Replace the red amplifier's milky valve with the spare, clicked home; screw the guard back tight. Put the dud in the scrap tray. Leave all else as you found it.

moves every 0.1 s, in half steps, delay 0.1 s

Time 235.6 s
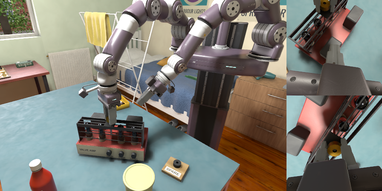C527 R468603395500600500559500420030e502500435 L495594414433571478468500595000e578500437

hold
hold
R502498501
hold
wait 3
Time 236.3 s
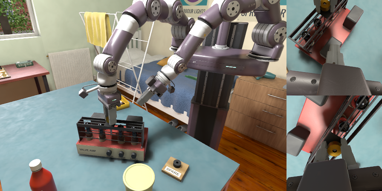C527 R468603395500600500559500420030e502500435 L495594414433571478468500595000e578500437

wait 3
R502500501499546502504
R504502500499592502500
R504504502500614500500
R504504502498616499500
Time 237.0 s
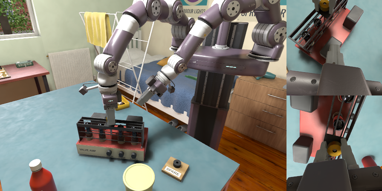C527 R468603395499600500522500402030e503500435 L495594414433571478469500595000e578500437

R504504502498618499500
R503504503498618499500
R503504503498616499500
R505502504498616499500
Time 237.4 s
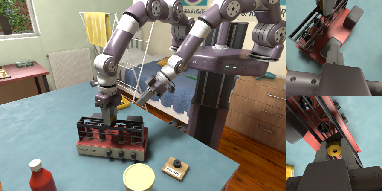C527 R468603394499600500442500418030e503500434 L495594414433571478468500595000e578500437

R504502506500616500500
R504502506501616498500
R505502504499616497500
R507502505498616499500
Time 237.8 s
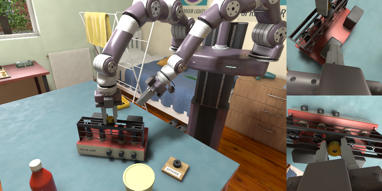C527 R467604394500600500401500487030e503500434 L495594414433571478469500595000e578500437

R507502505499616497500
R507502505501616498500
R507502503501618498500
R507502503499618497500
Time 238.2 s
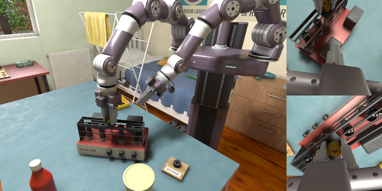C527 R467604394500600500423499564030e502500435 L495594414433571478469500595000e578500437

R507502503499616497500
R508502501499616497500
R508502501499616497500
R508502501498618499500
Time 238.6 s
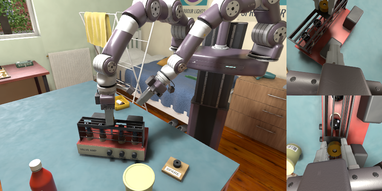C527 R467604395500600501496499600030e502500435 L495594414433571478469500595000e578500437

R506502501498616499500
R506502501498616499500
R505502498498616499500
R505502498498618499500
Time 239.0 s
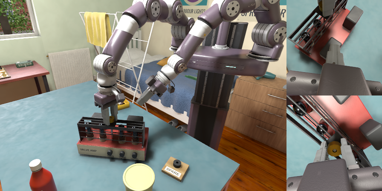C527 R467604395500600501571499570030e502501435 L495594414433571478468500595000e578500437

R505502498497616501500
R503502499497616501500
R503502499497616501500
R501502498497610501500
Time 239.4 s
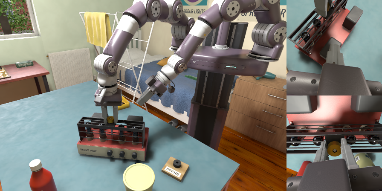C527 R468604395500600500600500495030e503500435 L495594414433571478468500595000e578500437

R501502498498572499500
hold
hold
hold
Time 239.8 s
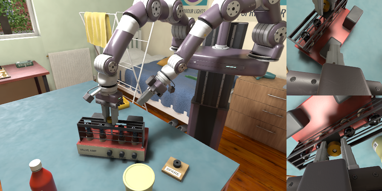C527 R468604395500600500589500455030e503501435 L496594414433571478468500595000e578500437

R501500498500500500510 L491518496
R501500498500500500509 L479536493
R500496500 L475548492
R502492501499492502500 L477544492
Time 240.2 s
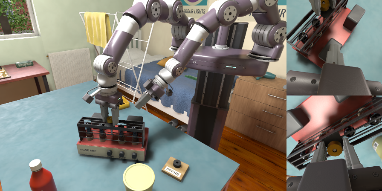C527 R467604394500600500589500455039e502501435 L492599413433571478469500595000e576504436

R506492502499454502500 L487538494
R507496503500412500500 L496530498
R506498502500390500500 L500522500
R502498501500386500500 L502518501
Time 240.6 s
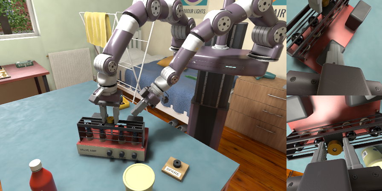C527 R468603395500600500600500494039e503500435 L489607412433571478468500595000e572512435

R502498501500384500500 L502516501
R502498501502384501500 L502514501
R504498502502384501500 L506514501498502499500
R502498501500386500500
